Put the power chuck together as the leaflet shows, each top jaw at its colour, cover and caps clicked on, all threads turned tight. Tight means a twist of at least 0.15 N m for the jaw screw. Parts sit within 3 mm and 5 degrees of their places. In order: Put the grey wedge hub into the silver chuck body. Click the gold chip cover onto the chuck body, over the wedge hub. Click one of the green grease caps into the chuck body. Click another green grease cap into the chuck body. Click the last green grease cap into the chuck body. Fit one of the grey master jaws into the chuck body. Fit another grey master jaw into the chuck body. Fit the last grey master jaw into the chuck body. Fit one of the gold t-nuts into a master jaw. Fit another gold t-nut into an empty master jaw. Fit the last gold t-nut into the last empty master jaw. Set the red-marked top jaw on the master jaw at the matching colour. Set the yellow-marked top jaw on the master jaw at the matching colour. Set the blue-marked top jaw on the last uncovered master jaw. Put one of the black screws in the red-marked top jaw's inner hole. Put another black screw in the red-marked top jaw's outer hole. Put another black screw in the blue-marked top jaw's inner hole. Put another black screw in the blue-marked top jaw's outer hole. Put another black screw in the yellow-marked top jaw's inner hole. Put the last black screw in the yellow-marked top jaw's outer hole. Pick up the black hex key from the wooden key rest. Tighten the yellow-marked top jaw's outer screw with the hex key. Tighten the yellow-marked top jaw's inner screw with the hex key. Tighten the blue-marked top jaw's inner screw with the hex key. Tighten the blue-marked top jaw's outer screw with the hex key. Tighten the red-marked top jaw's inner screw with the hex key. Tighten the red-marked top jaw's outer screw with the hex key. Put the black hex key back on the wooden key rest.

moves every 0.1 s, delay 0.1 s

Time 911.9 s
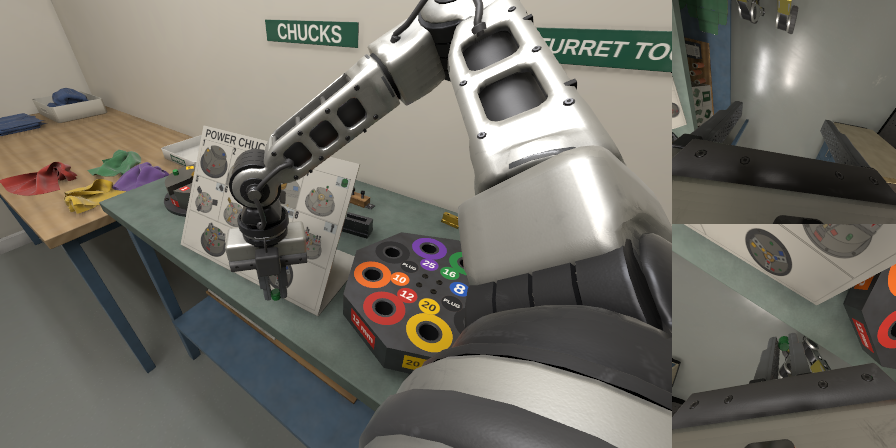C535 R475600339500600500598500519015e534504343 L410515238500600500440500420110e417480170 E447536

B547500499
B554501499
B560500499
B564500499
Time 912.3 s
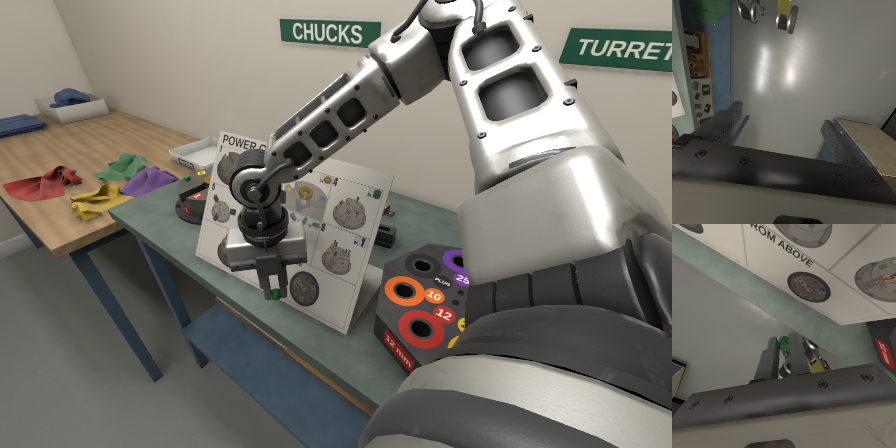C535 R475600339500600500598500519015e534504343 L410515238500600500440500420110e417480169 E447536

B567500500
B569500500
B570500499
B568500499
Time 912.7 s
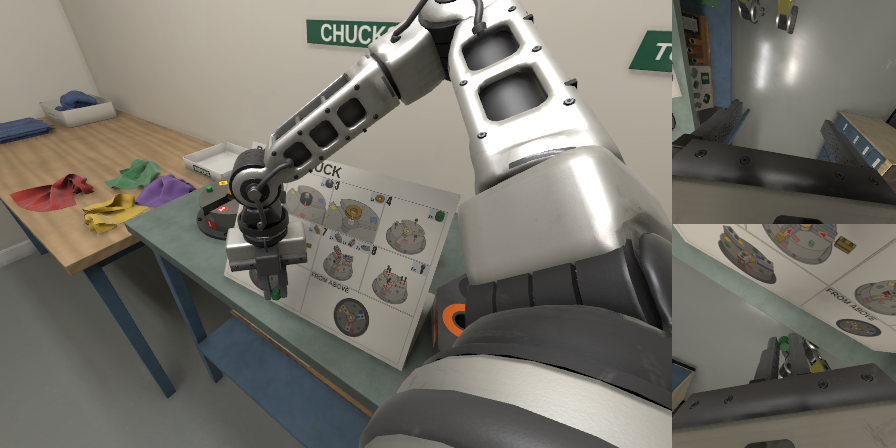C535 R475600339500600500598500519015e531504345 L410515238500600500440500420110e414480172 E447536

B565500499
B561500499
B556500499
B549500500
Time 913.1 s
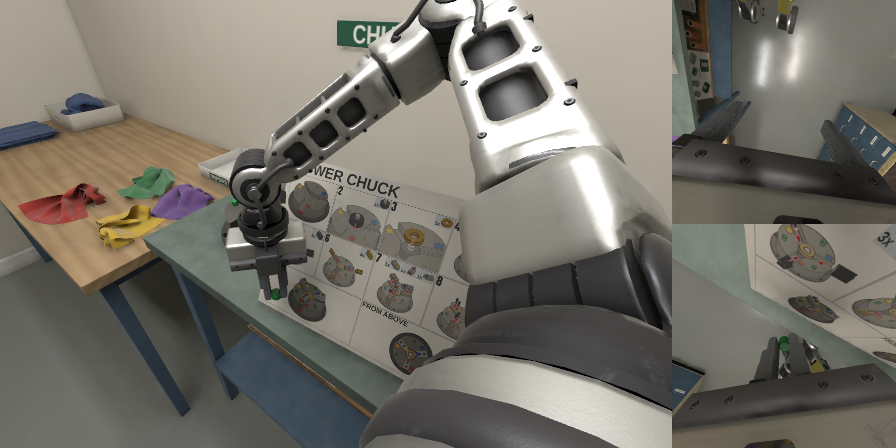C535 R475601339500600500598500519015e534504342 L410515238500600500440500420110e417480169 E447536

B541500500
B532500499
B523500499
B513500500
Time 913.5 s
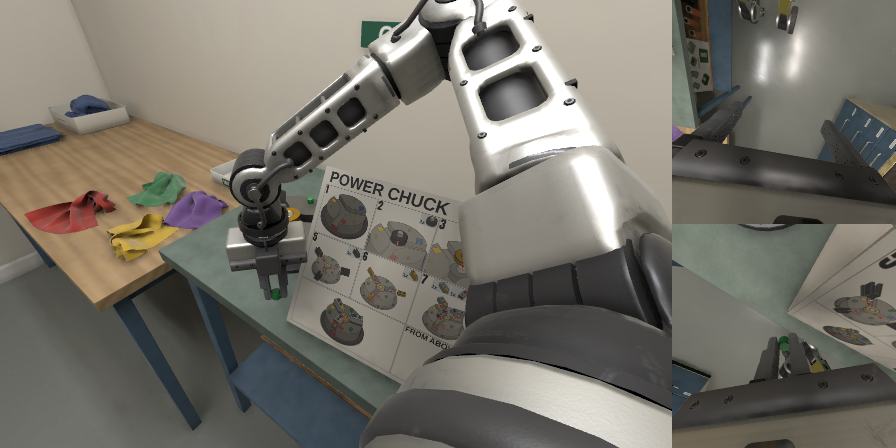C535 R476601339500600500598500519015e535504342 L410515238500600500440500420110e418480169 E447536

hold
hold
hold
hold
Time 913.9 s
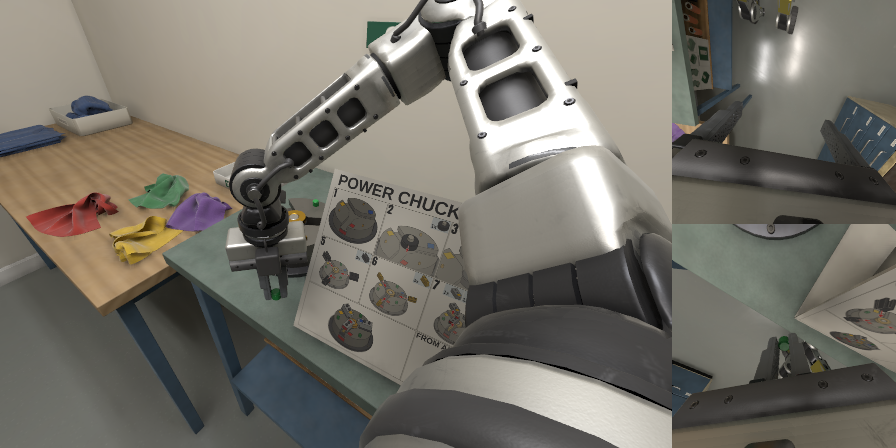C535 R475601339500600500598500519015e534504343 L410515238500600500440500420110e417480169 E447536

hold
R494500508
R488499518500499500500
R483499531500498500500
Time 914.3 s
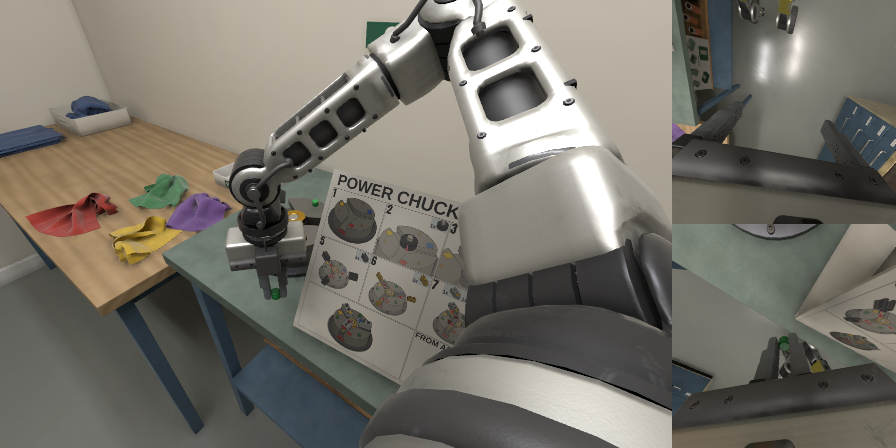C535 R474600341500600500598500519015e532505343 L410515238500600500440500420110e417480169 E447536

R482499543500498500500
R489498553500498500500
R499497558500497500500
R514498557500497500500
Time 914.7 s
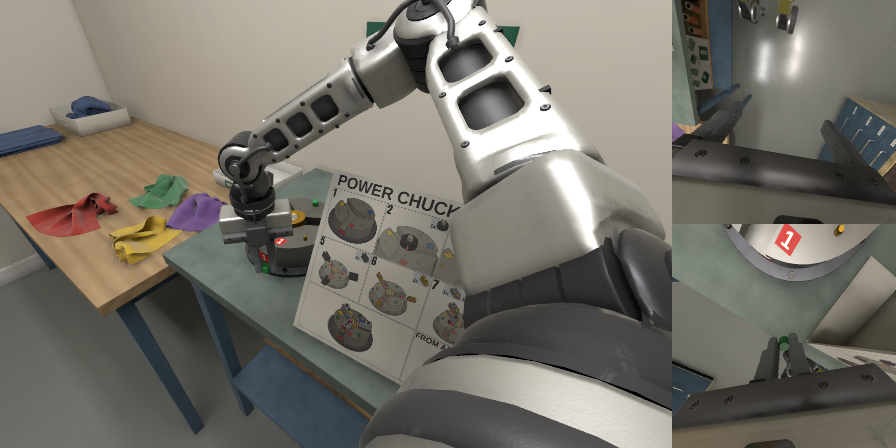C535 R468600357501600500598499522015e528508344 L410515238500600500440500420110e417480169 E447536

R526498552501497500500
R534496543501498500500
R535496533501498500500
R523504520
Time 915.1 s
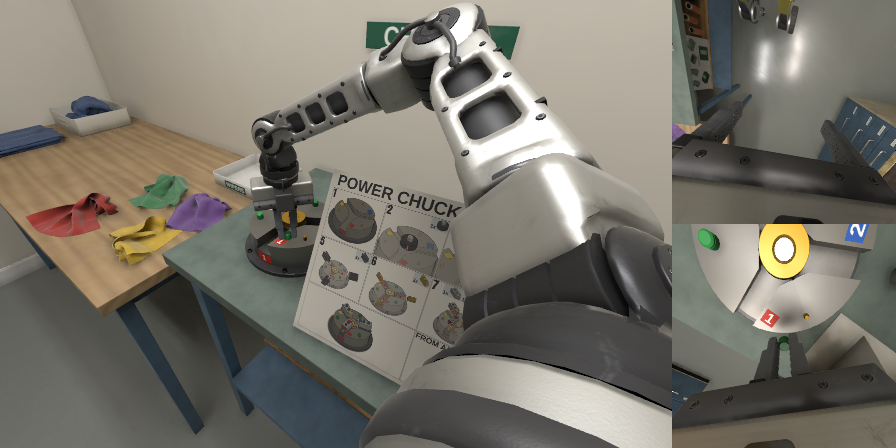C535 R477599379500600499597500526015e533513346 L410515238500600500440500420110e417480169 E447536

R510512509
R502511502500500500500
hold
hold
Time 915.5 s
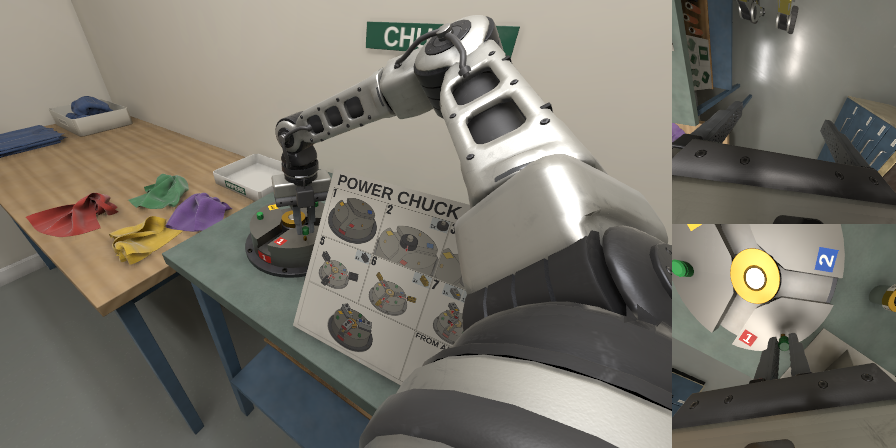C535 R483602385500600500596500527015e536515346 L410515238500600500440500420110e417480169 E447536

hold
hold
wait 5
R500501500
R499503501
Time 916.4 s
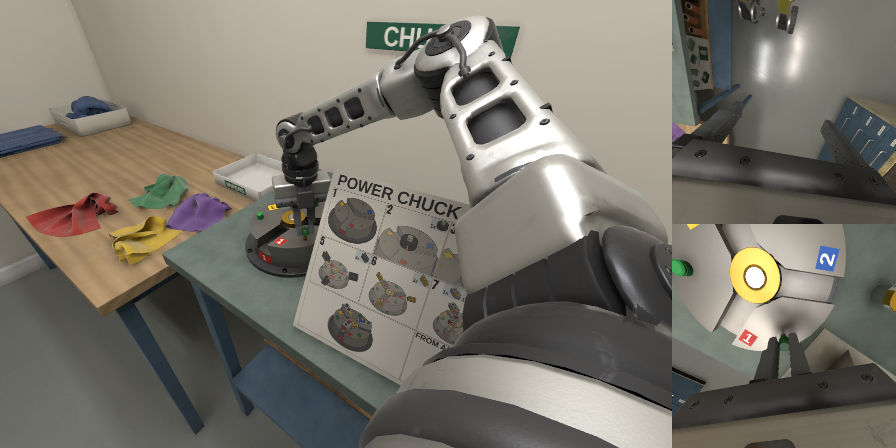C535 R483602384500600500596500527015e536515346 L410515238500600500440500420110e417480169 E447536

R499505501e494499500
R499505500e492497500
R499504500e494496499
R500504500
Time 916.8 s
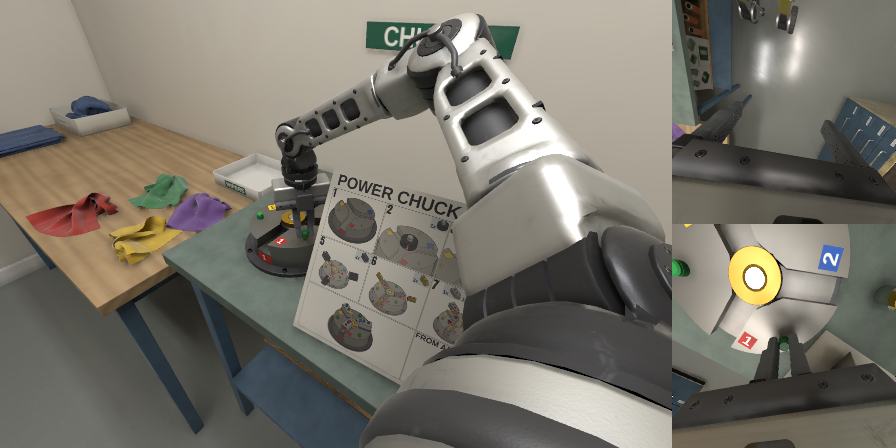C535 R483604385500600500596500527015e534515346 L410515238500600500440500420110e417480169 E447536

R500505500
R500506500
R500505500
hold
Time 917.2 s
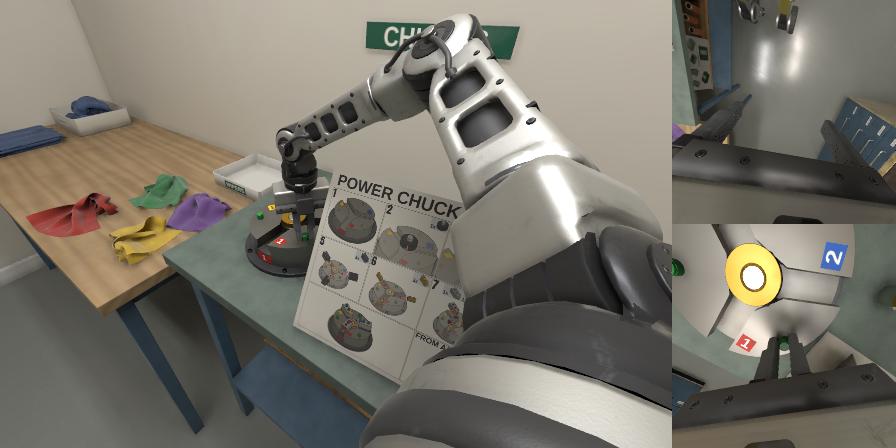C535 R483606385500600500596500527015e533515346 L410515238500600500440500420110e417480169 E447536

hold
hold
R500500500
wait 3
R500501501500500500510
R500501501500500500508
hold
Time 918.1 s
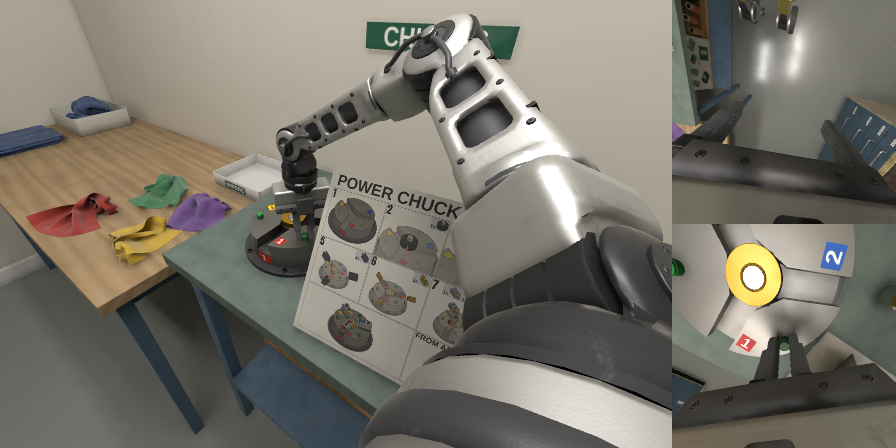C535 R483606385500600500596500527024e533515346 L410515238500600500440500420110e417480169 E447536

hold
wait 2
R500495499
R500490499
R501489499
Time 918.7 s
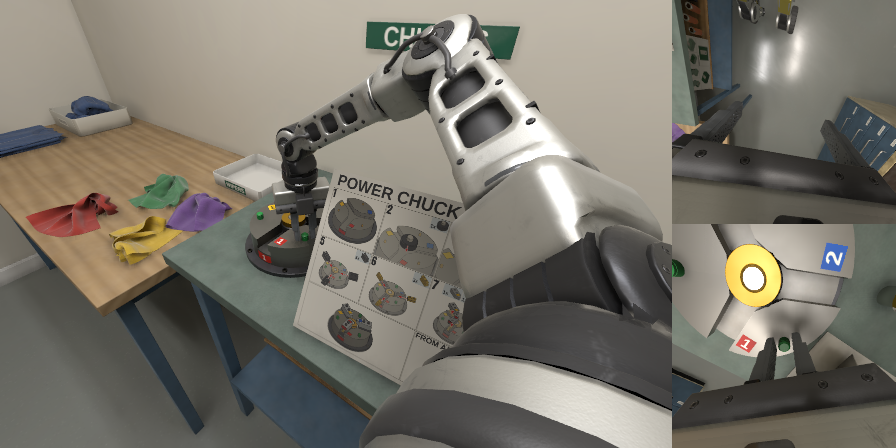C535 R483605385500600500596500527023e533515346 L410515238500600500440500420110e417480169 E447536

R501491500
R500495500
hold
hold
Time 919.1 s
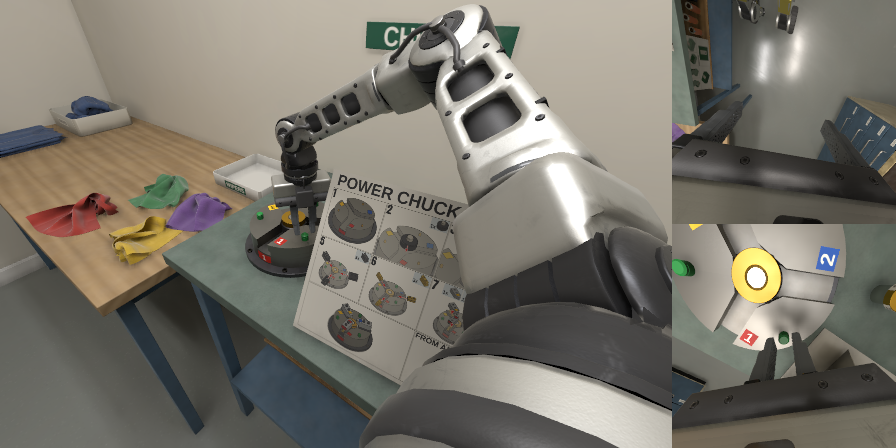C535 R483601384500600500596500527023e534513346 L410515238500600500440500420110e417480169 E447536

R500500500500500500477
hold
hold
hold
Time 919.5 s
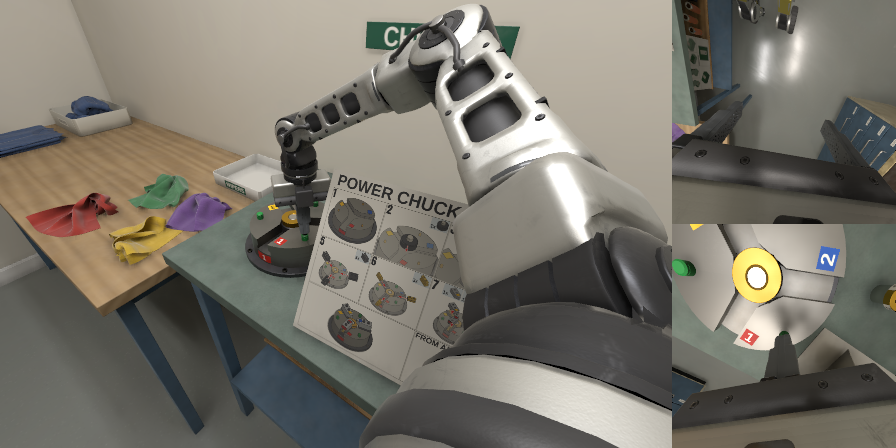C535 R483601384500600500596500527000e534513346 L410515238500600500440500420110e417480169 E447536

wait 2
R500503500
R500505500
R500506500
R500506500
R500508500
